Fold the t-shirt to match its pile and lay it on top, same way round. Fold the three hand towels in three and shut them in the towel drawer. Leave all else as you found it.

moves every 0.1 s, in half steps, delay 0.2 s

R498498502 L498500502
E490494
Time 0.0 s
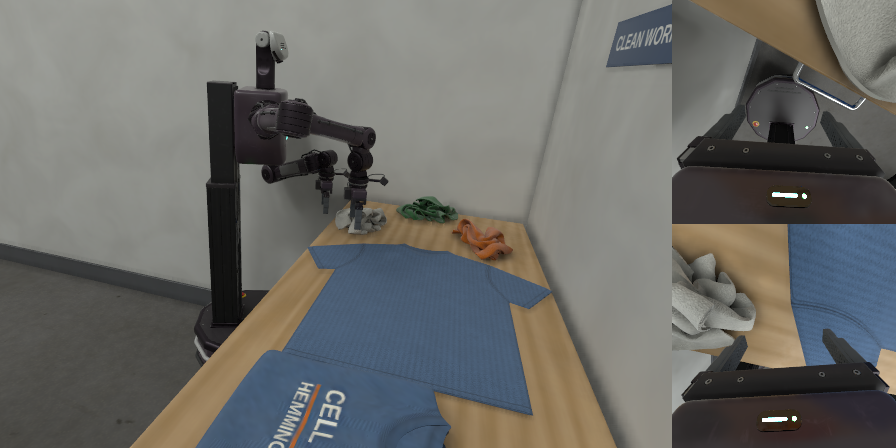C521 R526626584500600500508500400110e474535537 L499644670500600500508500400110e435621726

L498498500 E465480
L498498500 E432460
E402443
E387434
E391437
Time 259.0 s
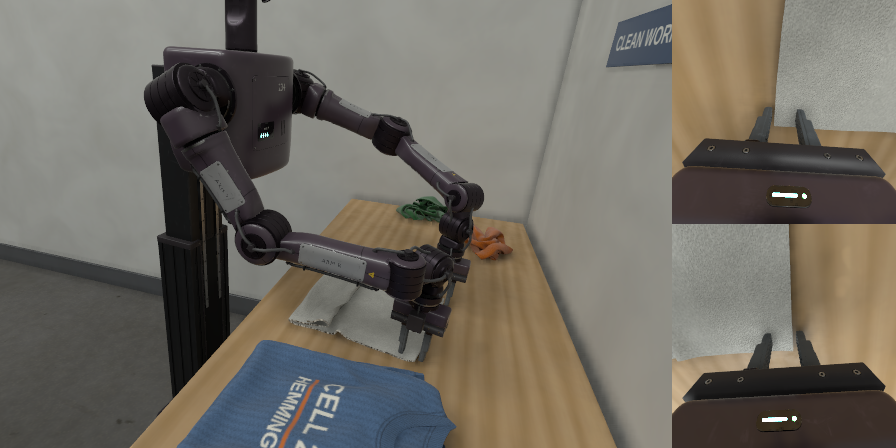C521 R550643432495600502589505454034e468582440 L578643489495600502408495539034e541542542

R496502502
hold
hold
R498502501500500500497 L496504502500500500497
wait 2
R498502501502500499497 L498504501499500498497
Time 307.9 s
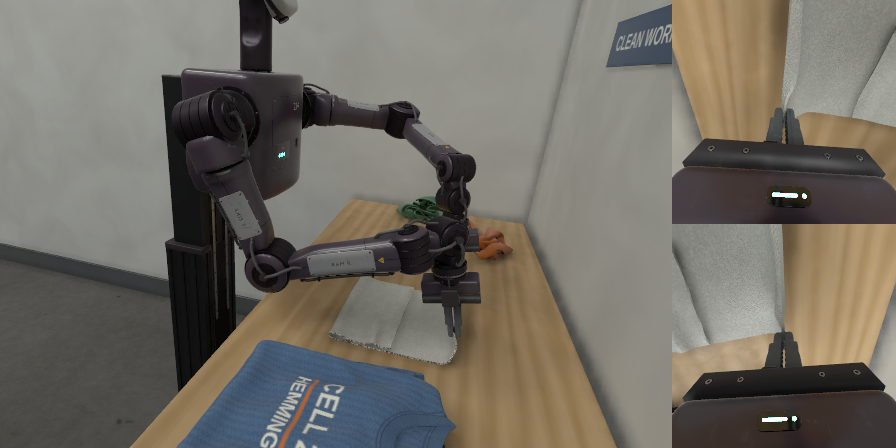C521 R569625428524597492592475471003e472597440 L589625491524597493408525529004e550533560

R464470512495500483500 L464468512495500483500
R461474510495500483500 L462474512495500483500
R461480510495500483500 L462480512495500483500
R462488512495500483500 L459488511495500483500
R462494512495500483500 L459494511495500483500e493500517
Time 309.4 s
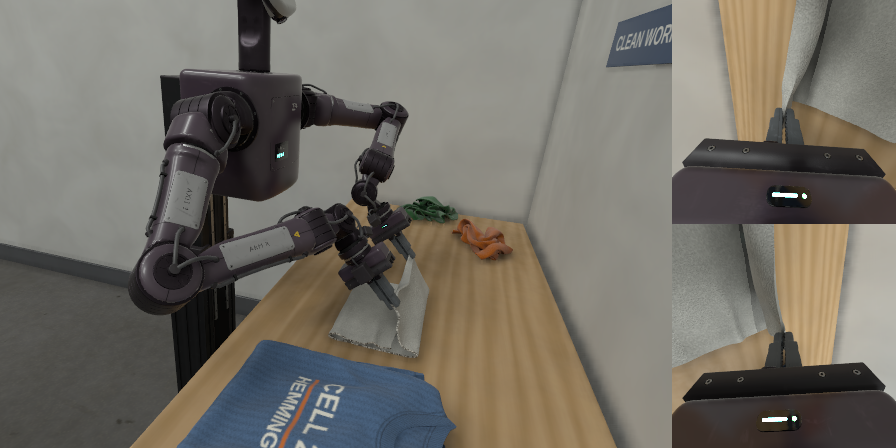C521 R539617439564574479571433478003e440578387 L558618500563575480429566523004e545536578

R482504510500500494500 L483504505498500494500
R480506504498500494500 L483504505498500494500
R478512509499500496500 L481508506498500494500
R478512505496502495500 L479508507498500494500
R476514510497500497500 L481508506498500494500
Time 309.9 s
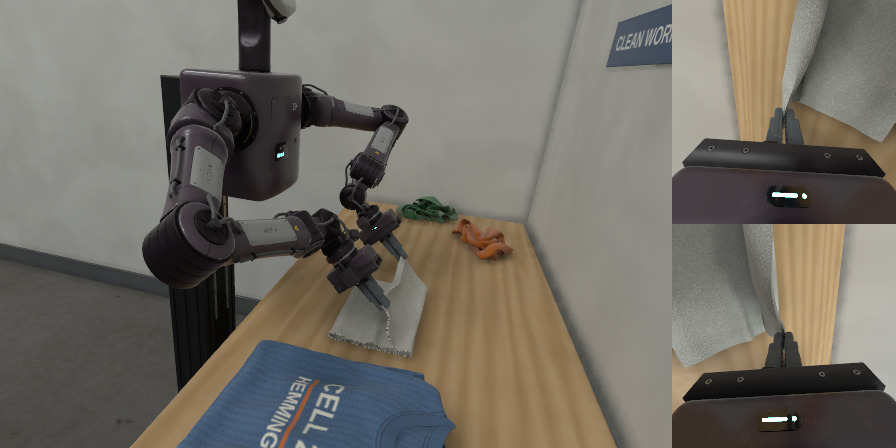C521 R534619440568570479567429478003e454558376 L553619502567571479433571522004e545538578

R480512502496500495500 L481510506498500494500
R474518504496500495500 L478512505498500494500
R476518503496500495500e585442536 L478516505498500494500
R475520506497500497500e561462535 L479516507498500492500
R474520504496500495500e553480542 L477518507498500492500
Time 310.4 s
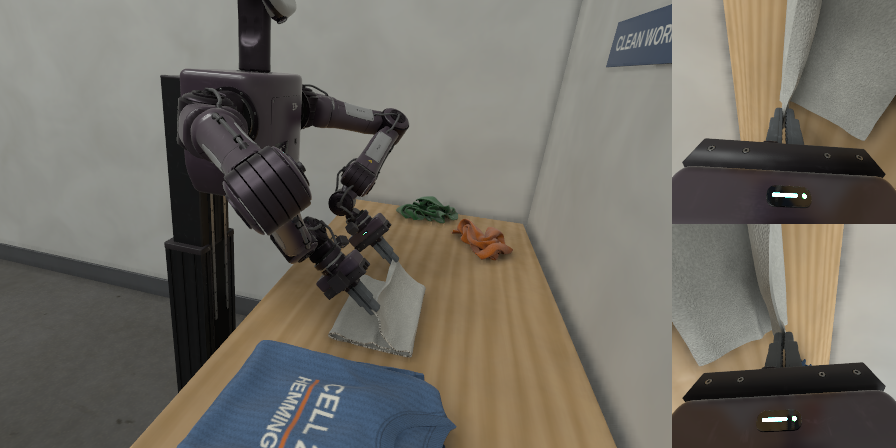C521 R529623442571566478563425480003e479539379 L548623503571567478436574520004e545541575

R468528504496502493500e556504549 L469524508497500490500e506522460
R467532508497500490500e547528550 L468530510497500490500e504528455
R468532510497500490500e532546540 L468532510498500492500e500530460
R468532510498502492500e518552530 L468532510498500492500e494532468
R470530512498502494500e510548526 L470528510e495530472
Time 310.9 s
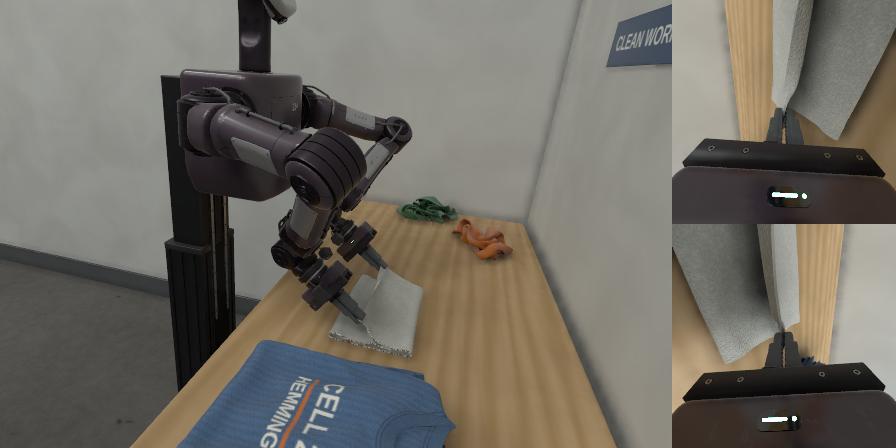C521 R522630443576560477558420482003e497534393 L541630505575561476442579519004e547546567

R474526510e507540521 L473526507499500496500e495524477
R479520507499500498500e505528515 L480520504499500496500
R487514504499500498500e501520510 L489512504
Re502510506 L492506502
hold
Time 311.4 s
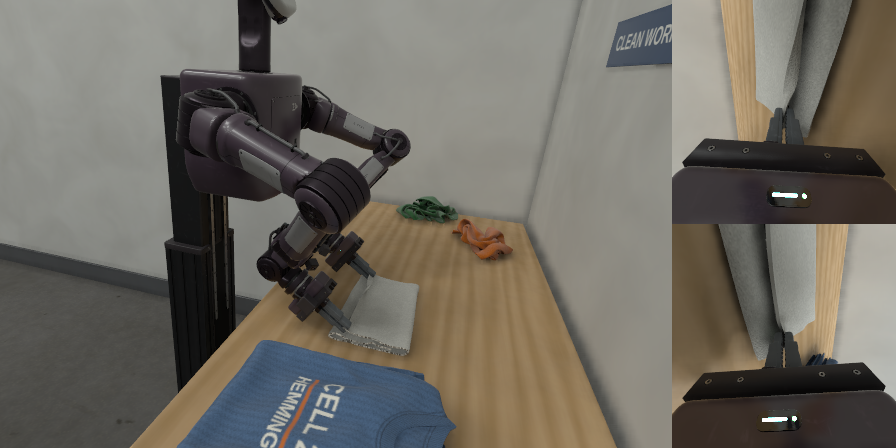C521 R515638445578557475555418483003e500546400 L535637507578558475445582517004e545554560

L498498501
hold
hold
hold
R499500498 L501500502
R501500497
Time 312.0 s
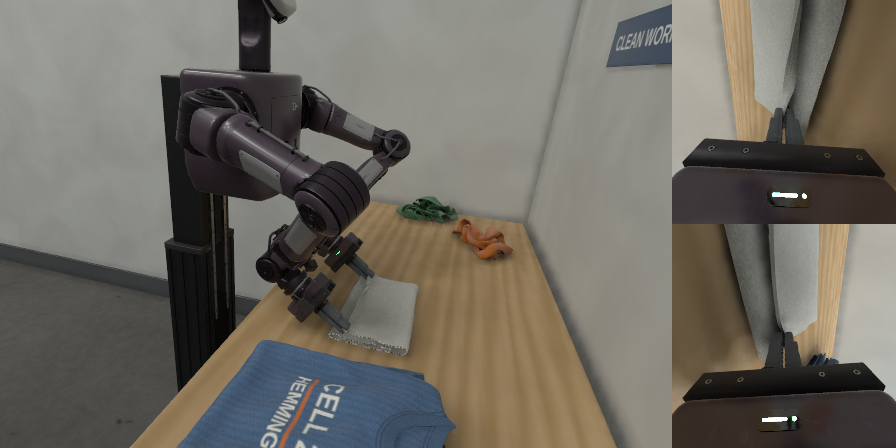C521 R515638446578557475555418483003e500547401 L534638507578558475445582518004e545555559

R500500500
hold
hold
R492496502e497506497 L497496499
R487494504e494514494 L496496499
R485492505e491512492 L496496499
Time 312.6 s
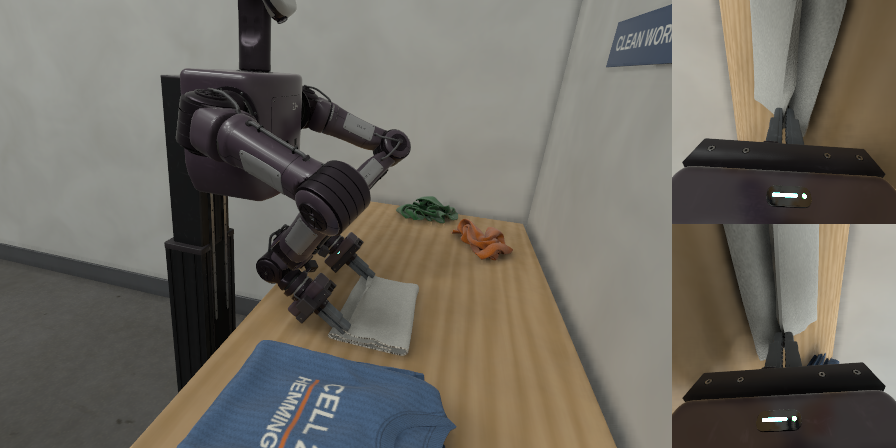C521 R515638445578557475555418483003e500547401 L535638508578558475445582518004e545554559

R485492505e491512492 L496494501499500498500
R485492507e492512494 L496494501
R487492506e492510494 L496496499
R490494503e494506495
R496498501499498498500e501502502
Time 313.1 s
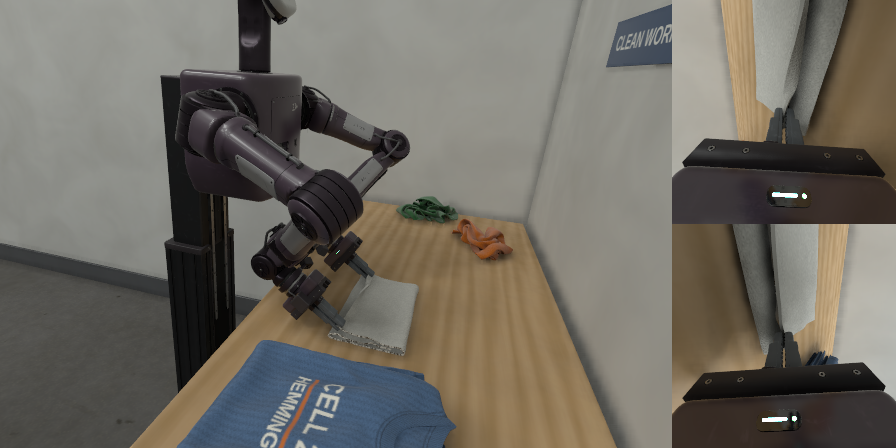C521 R512637447578557475555418483003e498550398 L534637508578557475445582517004e545555560

hold
hold
R498498501500500500521 L498498501499500498520
L498498501
hold
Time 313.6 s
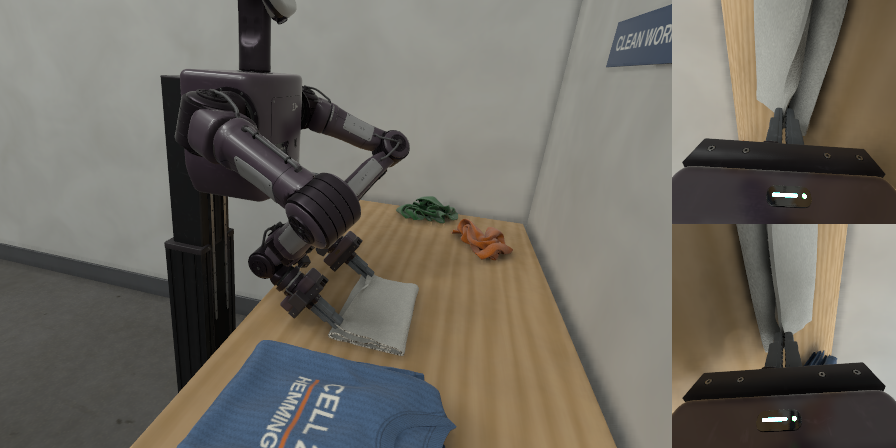C521 R511636447578557476554418483003e497551398 L534637507578557475445582517004e545555561

hold
hold
hold
hold
hold
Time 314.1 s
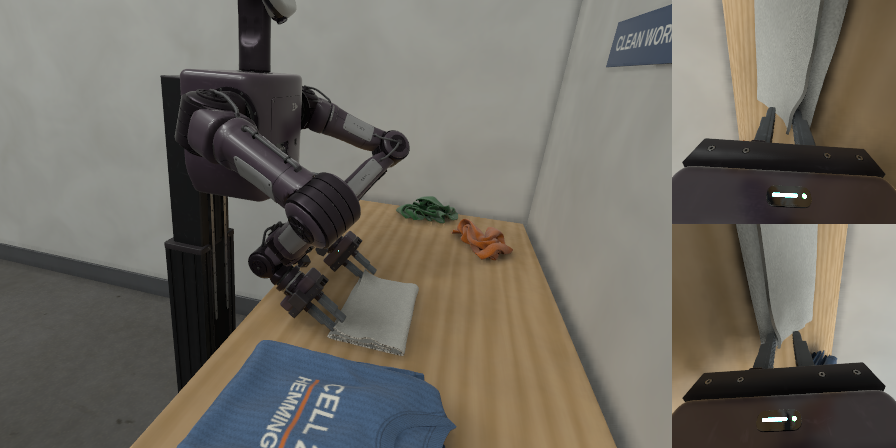C521 R511636447578557476555418483024e497551398 L534637507579557475446582517024e545555560

R490498503 L489498504
R481496506500502500500 L481496506501500502500
R475494506e480524490 L475492508
R475490506e477522486 L475490508501500502500
R481488506502500506500e479508481 L479486507502500506500
R489486504503500510500e474496472 L483484505503500510500
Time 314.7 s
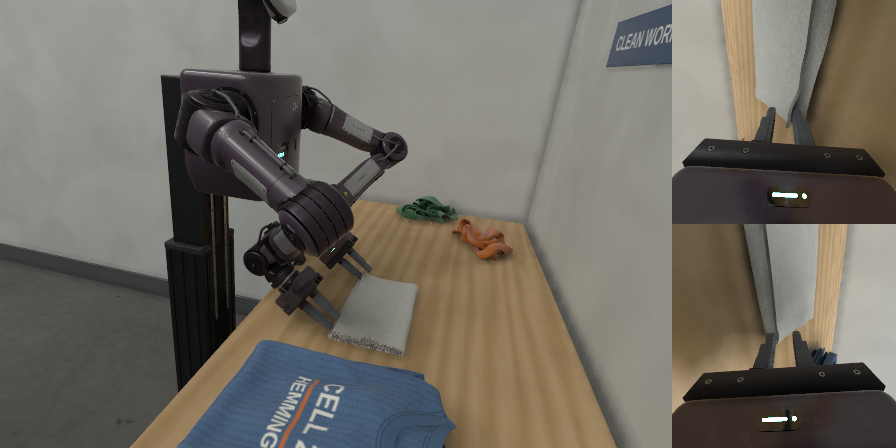C521 R507635448578557475555418483024e495554397 L530636509578558475445582517024e544557563

R492482502504500511500e468492466 L487480504504500511500
R494478502504500513500e463490462 L489476504504500513500
R494474502504500511500 L490472503504500511500
R494474502504500511500 L492472502503500510500
R497478503503500510500 L494478502503500510500
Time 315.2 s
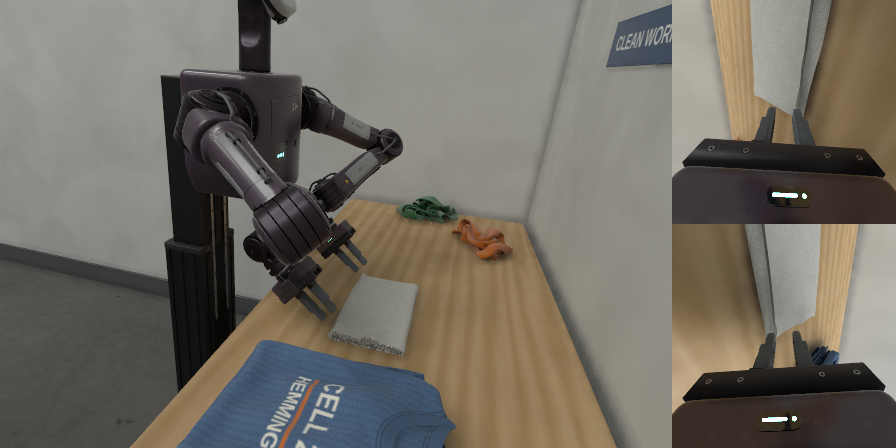C521 R505630449572566477563425480024e486555389 L526630510571566478437575520024e542556572

R496482501502500506500 L496482501502500508500
R498490501
L498496501
hold
hold
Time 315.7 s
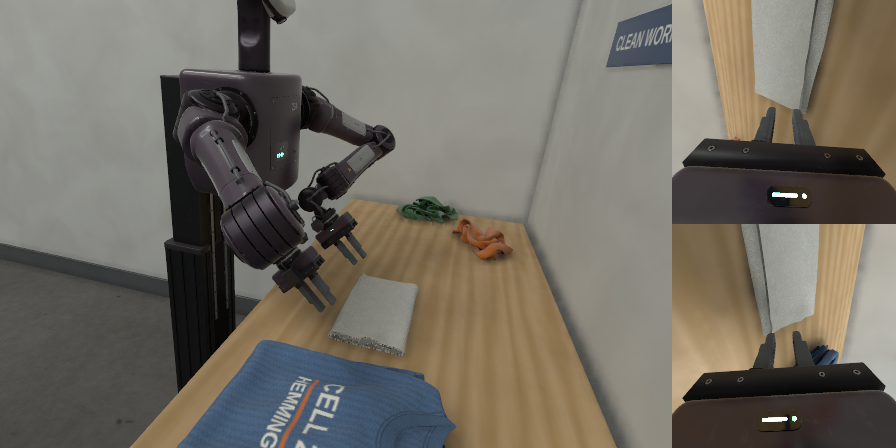C521 R504626449567571478567429479024e477553382 L525626510567571479432570522024e538555583

R498498501 L497498499
R498490501e499490498 L497490499e498494501
R498478501e499476498 L498478501e498480501
R498464501e499462498 L498466501e500464500
R498454501e492458494 L498454501e496460508
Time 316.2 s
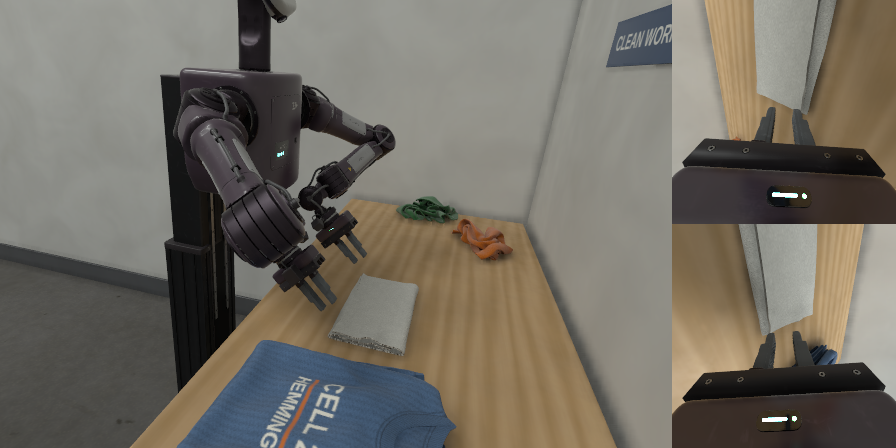C521 R504624449568570478567429479024e477553382 L526624510567571479432570522024e538555583

R498450501e487460494 L498450501e494460513
R496456501e492460496 L496456501e497460505
R498462501e499460498 L496460501e500460500
R498466501e503462501 L498464501e501462497
R498464501500500500500e500462500 L500464500e501462497
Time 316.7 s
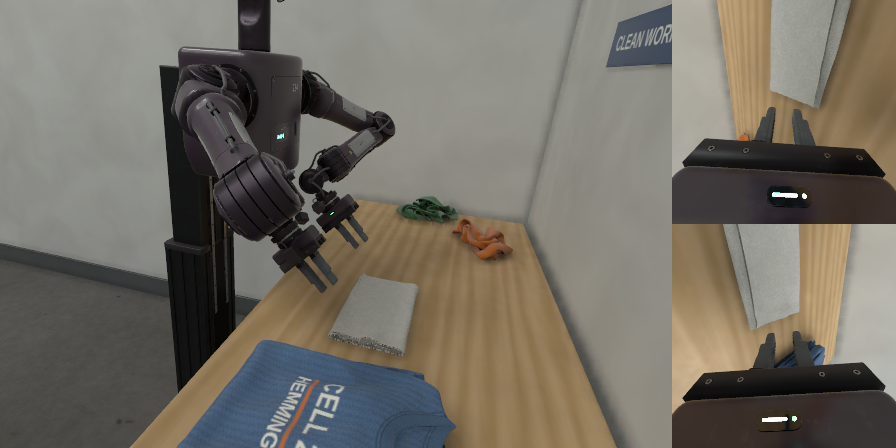C521 R504612449568570478567429479024e476542381 L525612510567571479432570521024e537545585

R498460501e497460499 L498462501e500462500
R498462501e500460500 L498462501e500462500
R498462501e500460500 L498462501e500462500
R498462501e500460500 L498462501e502460499
R498466501e503460501 L498466501e503460495
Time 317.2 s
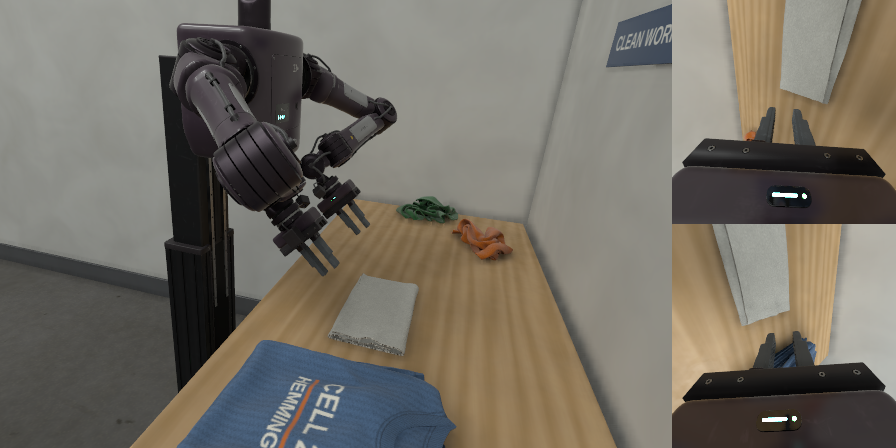C521 R504602449567571478567429478024e476532381 L526602510567571479432570521024e537534585

R498476501e513464508 L497476499e508462485
hold
L498498501
hold
hold
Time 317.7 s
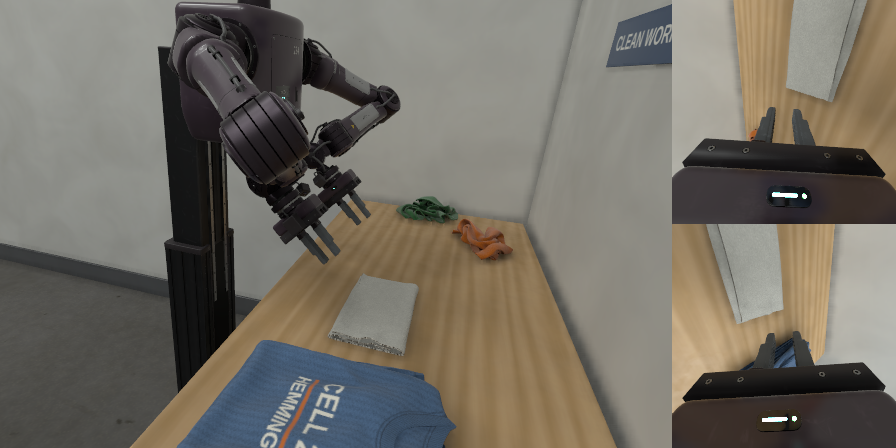C521 R504596449568570478567429479024e478523382 L525596510567571479432570522024e538525583

hold
hold
B497502501
B491506502
B485511503
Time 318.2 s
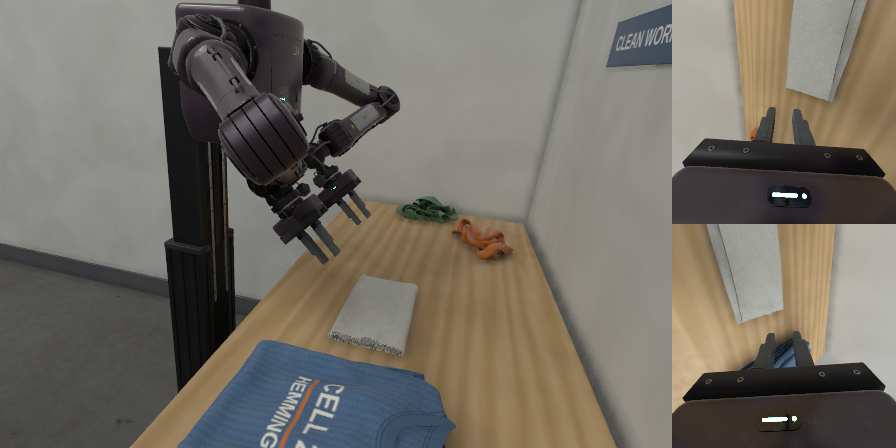C521 R504596449567570478567429478024e477523382 L525596510567571479432570521024e538525583

B479515504
B474518505
B469521506
B464525507
B460528508
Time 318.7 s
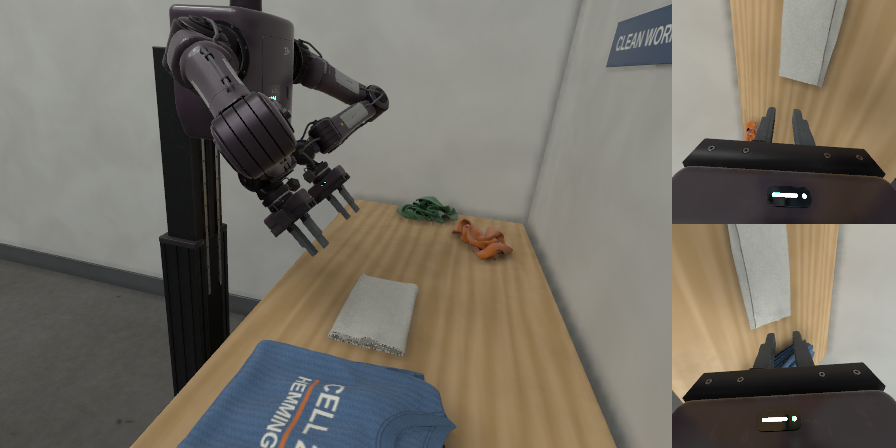C521 R497596460568570479567429479024e472524392 L517596522567571480432570520024e530526593

B456531509
B452533510
B448535510
B446537511
B444538511
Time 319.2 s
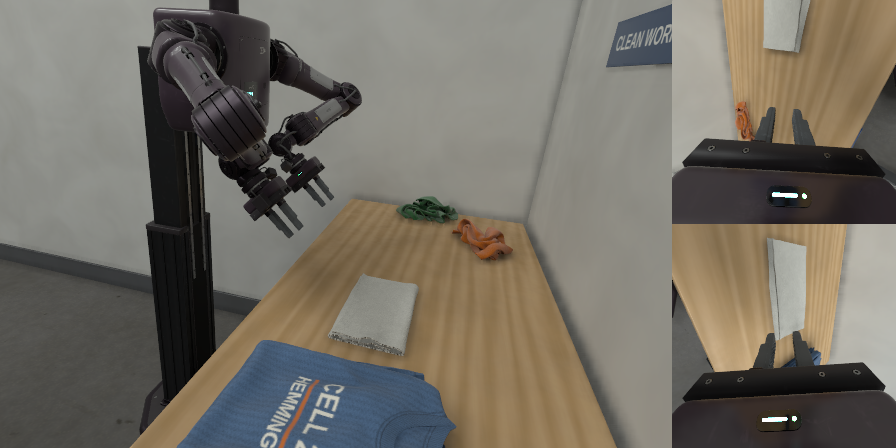C521 R480596485568571482568429482024e458523415 L498596547568571482431570518024e509526618

B443539511
B443540512
B442540512
B442540512
B443539511
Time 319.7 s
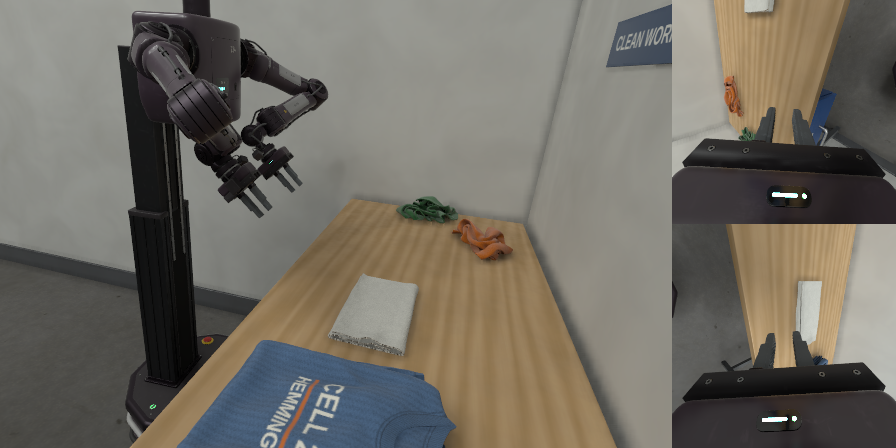C521 R457596517569571485569429485024e439523445 L472596580569571485431570515024e481525650

B445538511
B446537511
B449535510
B452533509
B457530509
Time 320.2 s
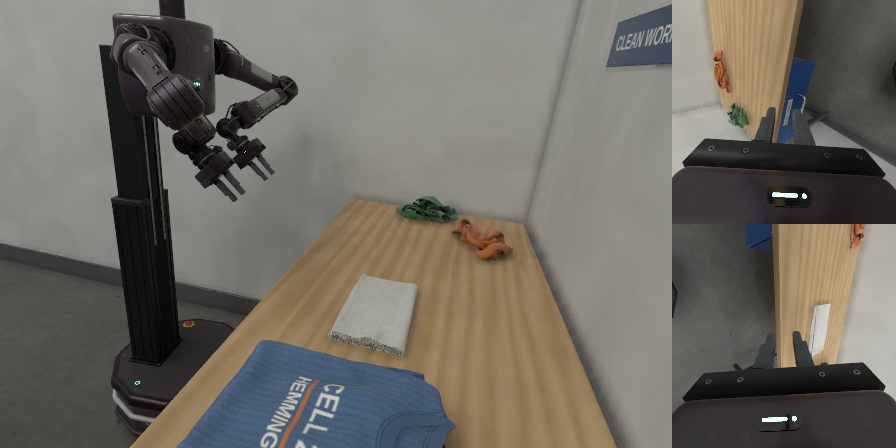C521 R433596547570570487569429488024e417523475 L445596611569571488430570512024e451525682

B461527508
B465524507
B470521506
B475517505
B480513504
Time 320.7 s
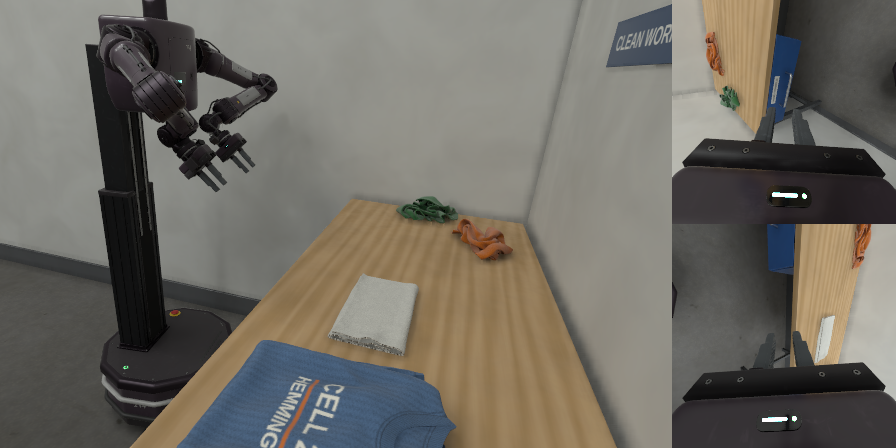C521 R415596568570570489570429490024e400523496 L425596632570571490430570510024e427525704

B486510503
B492506502
hold
hold
hold
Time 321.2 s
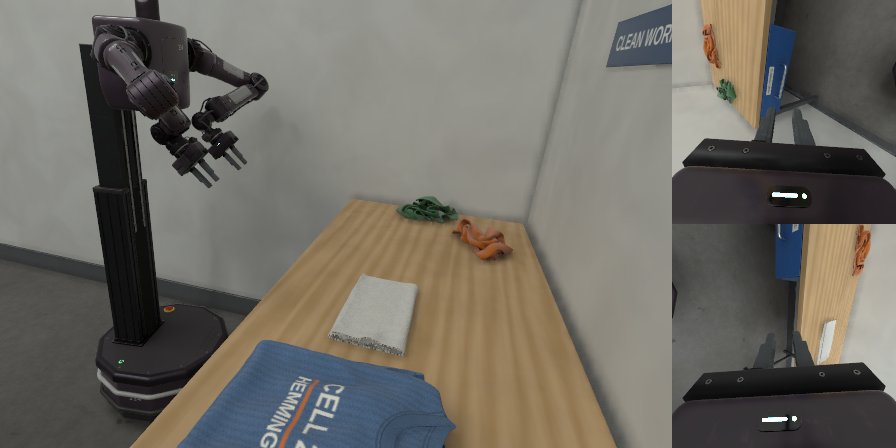C521 R407596576570570490570429491024e393523505 L417596640570571491430570509024e417525714

hold
hold
hold
hold
hold
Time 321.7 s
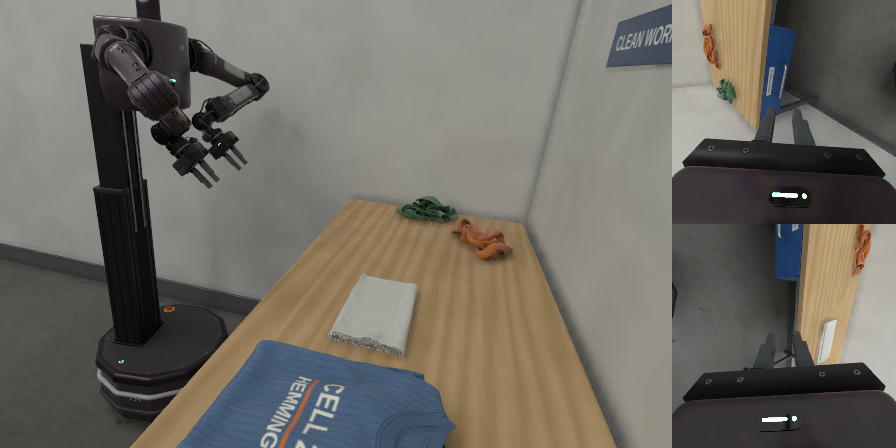C521 R408596575570570490570429491024e393523505 L418596639570571491430570509024e417525713

hold
R498500500 L498500500
R498508500e500508500 L496508501e500508500
R496520501e500520498 L498520500e500520500
R498530500e500532498 L498530500e498532502
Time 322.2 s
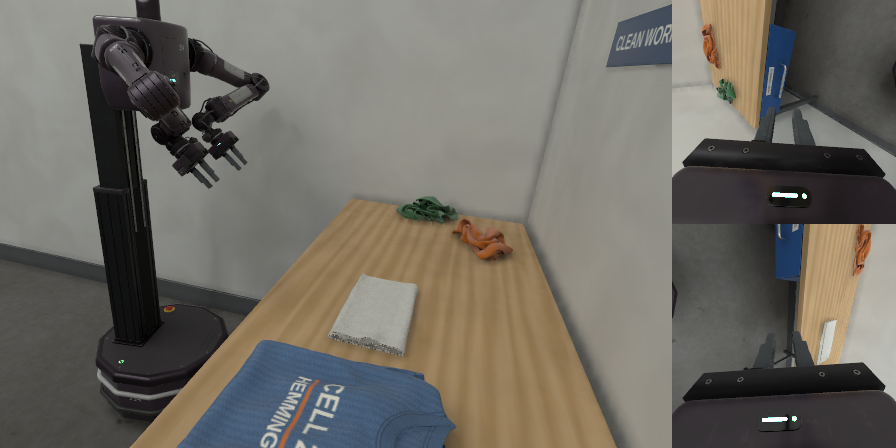C521 R408596575570570491570429491024e393523505 L418596639570571491430570509024e417525713

R498540500e502536502 L498540500e502536498
R498552500e509540507 L498550500e509538489
R498550500e507540507 L498550500e507540491
R498542500e502540500 L498542500e502540498
R498538500e498540496 L498538500e498540502
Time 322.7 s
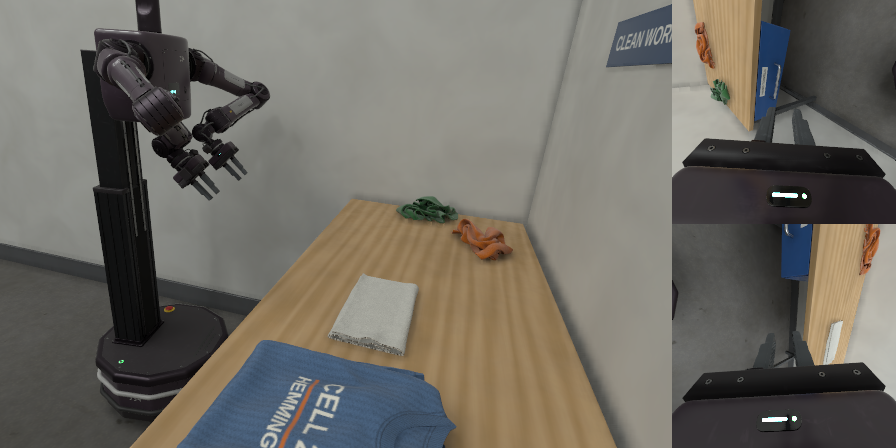C521 R408608576570570490570429491024e395532506 L418607639570571491430570509024e418534712

R498538500e498540498 L496538501e498540502
R498538500e500538500 L496540501e500538500
R498536500e500536498 L498538500e500538502
R498538500e500538498 L500538500e500538502
R498540500e498540498 L498538500e500540502
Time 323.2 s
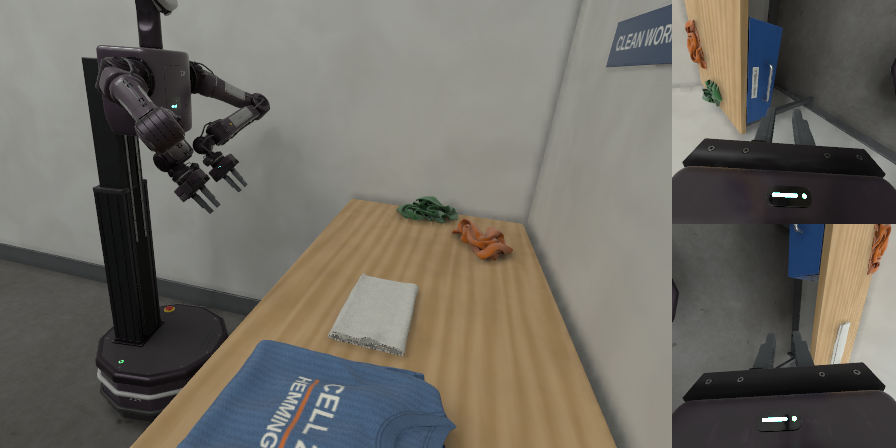C521 R408619576570570490570429491024e395544506 L417619639570571491430570509024e418546712

R498540500e498540498 L498538500e500540500
R498538500e498538498 L498538500e500538500
R498538500e500538500 L498540500e502538500
R498536500e500538498 L498538500e498540502
R498530500e493538493 L498530500e493540509
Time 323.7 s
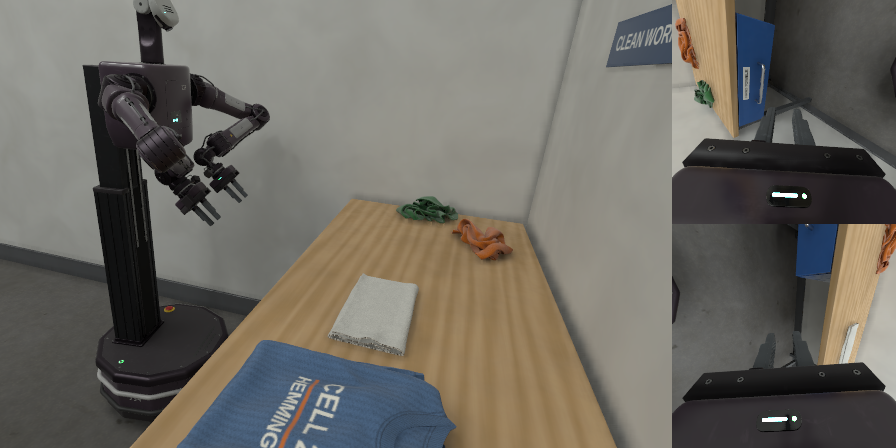C521 R408630575570571490570429491024e395555506 L418630639570571491430570509024e418557712

R498518500e491528491 L498518500e492528513
Re495512495
hold
R498502500
hold
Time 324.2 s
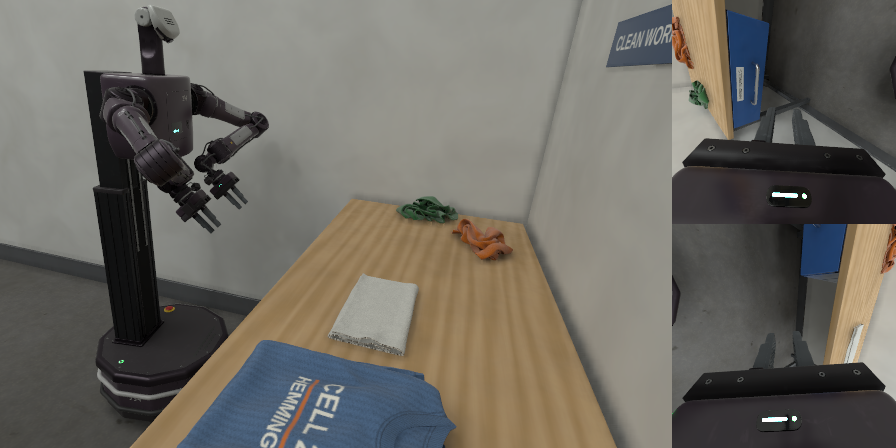C521 R408635575570570490570429491024e393563505 L418635640570571491430570509024e417565714

hold
hold
L498502498
L499504492500500502500
L500508484501502504500
L499512478501504508500
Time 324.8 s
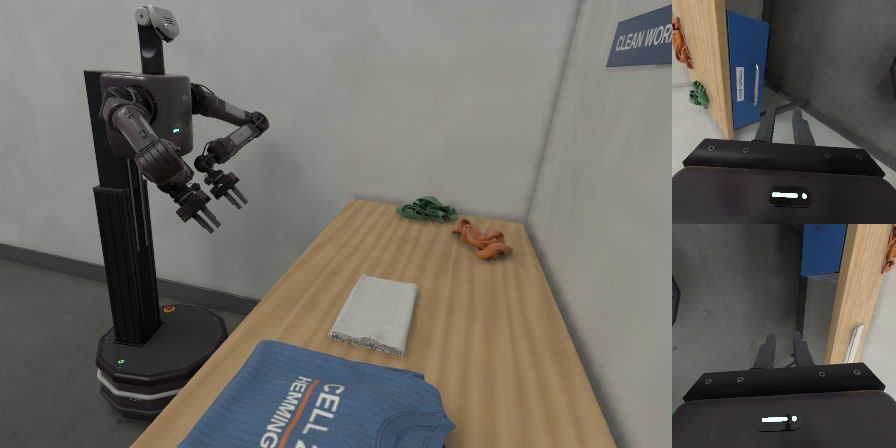C521 R408636575570570490570429491024e393563505 L418636639570571491430570509024e417565713

L502516469499504510500
L505518463499504510500
L506518455498506512500
L508520449496508515500
L513518442494510515500
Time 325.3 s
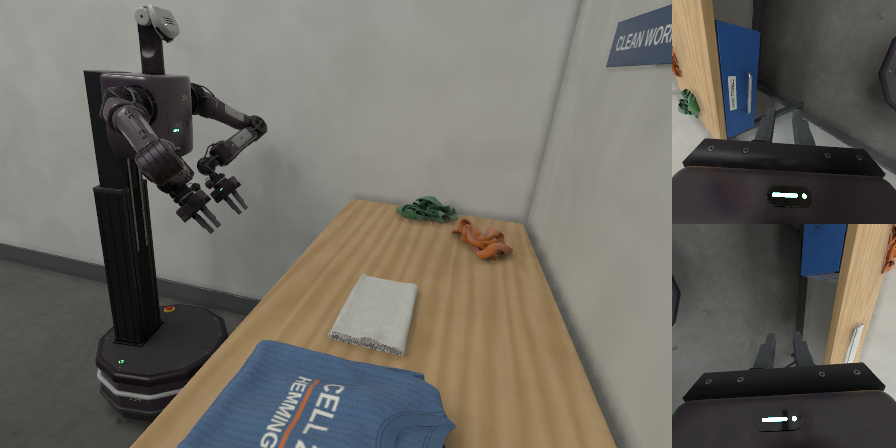C521 R408636575570570490570429491024e393563505 L419640632564576490425565511024e415570713

L518516437492510513500e481534492
L526514434490512513500e475536495
R498498500 L536510435487512512500e469538496
L544506438483512510500e467536496
L553502443481512507500e461538497
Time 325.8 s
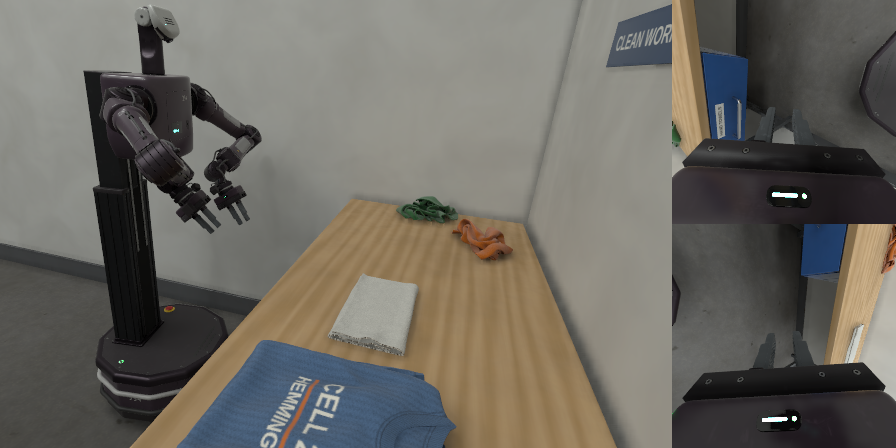C521 R408636575570571490570429491024e393563505 L424645616552583480418555515024e408581711

L562498450478512503500e455540498
L565494457475512497500e447542497
L564492466475512493500e439544494
L559490476474512487500e432544491
L555488487474510483500e426542487
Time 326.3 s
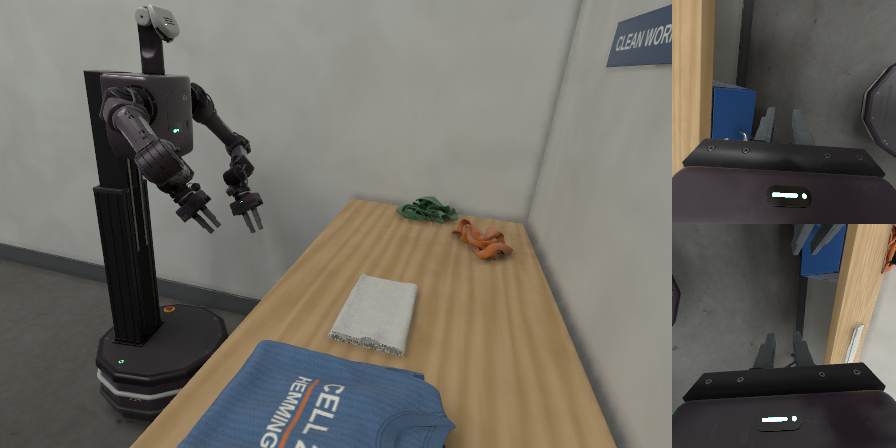C521 R408636575570571491570429491024e393563505 L439646601544580460416553515024e396593709

L550488500477506479500e421538482
L546490514481500476500e419534480
L545498535485496474500e415528479
L541506553490492473500e415522479
L535516572496488472500e417516480
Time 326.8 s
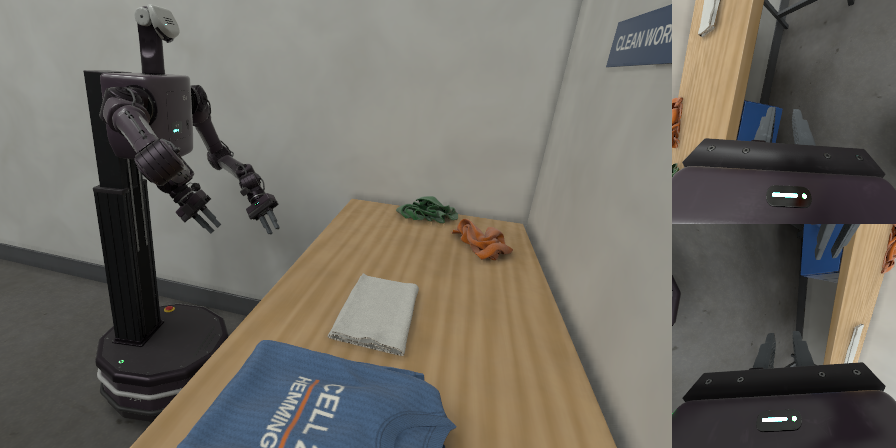C521 R408636575570570491570429491024e393563505 L455644599551562441427568507024e376604705

L527524587503486473500e419510480
L519530598509484477500e423504480
L511534603513482478500e429498481
L501536605518482480500e437494484
L495534601520482483500e444492485
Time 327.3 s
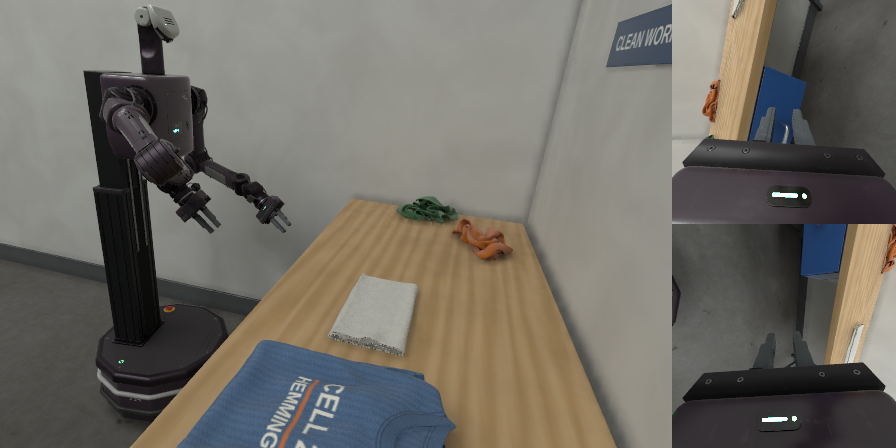C521 R408636575570570491570429491024e393563505 L464649619571546447445584500024e353607700

L490530592519484488500e450492486
L484526583517488490500e458492487
L483522569515490492500e466492490
L487516552513492494500e477494493
L490510536510494497500e485498494
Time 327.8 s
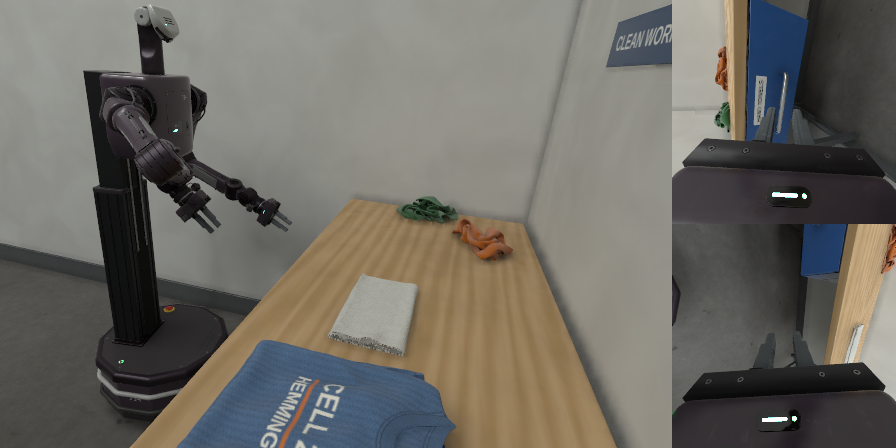C521 R408636575570570490570429491024e393563505 L462658646584543465458590508024e337605697

L494504517e493498495
L499500506
hold
hold
L513504494500500500526
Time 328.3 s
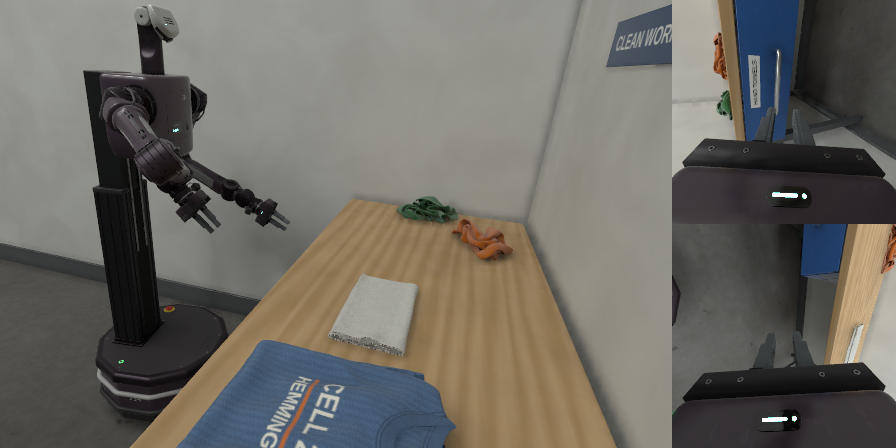C521 R408636575570570491570429491024e393563505 L460661655586542472460591513024e333603696

L533510490
L549516488
L559520488
L563520486
L561518486
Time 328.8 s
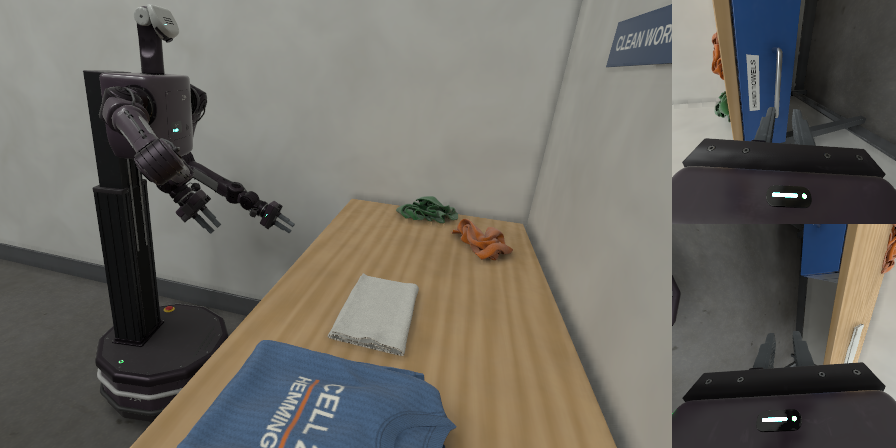C521 R408636575570570490570429491024e393563505 L467663653586542472460591513024e340607694

L557518487
L553516487
L541512491
L530508494
L514504496
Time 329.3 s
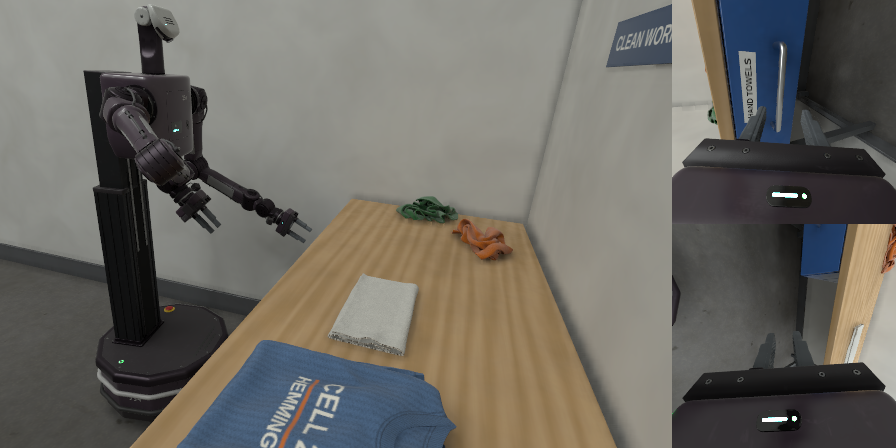C521 R408636575570570490570429491024e393563505 L484669649586542472460591513050e357611688

hold
hold
hold
L510502499
L519506493
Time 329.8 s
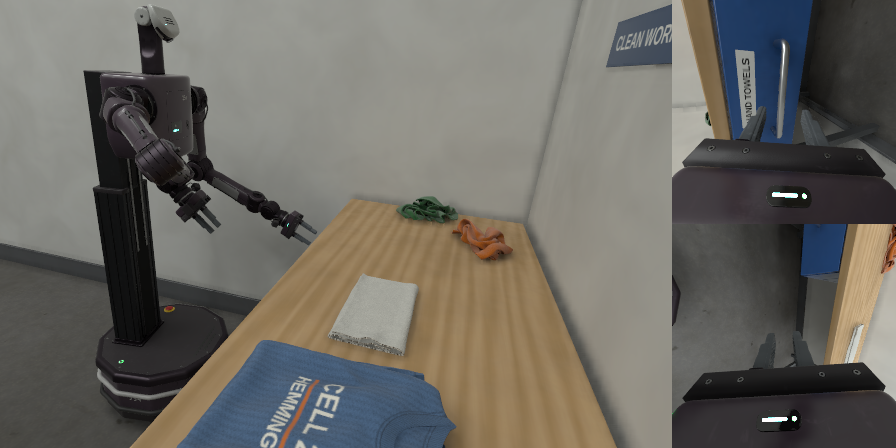C521 R408636575570570490570429491024e393563505 L488670648586542472460591513050e361612687

L527510488
L533514488
L535514487
L533512488
L531512488
